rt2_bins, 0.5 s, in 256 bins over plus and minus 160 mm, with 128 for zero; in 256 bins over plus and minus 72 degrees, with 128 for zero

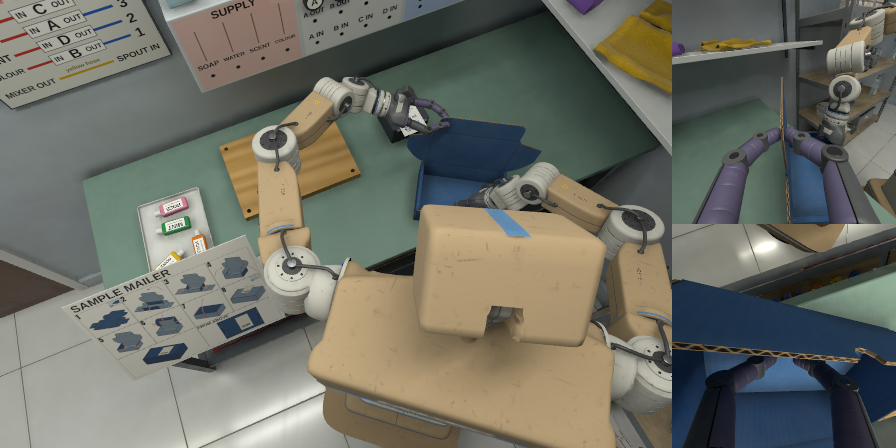R 458 -39 22, 22 29 -93, -35 92 20, 18, tips 0 -17 145, 0 18 146. L 544 88 269, 11 -96 -26, -99 -10 -3, 0, tips 0 7 147, 0 -9 148. Base. Camera -126 131 1173, 35 14 -93, 27 -96 -4

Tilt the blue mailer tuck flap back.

0 128 128 128 128 128 128 179 128 128 128 128 128 128 117 127 126 135 66 126 254 128 106 111 128 158 101 128 128 128
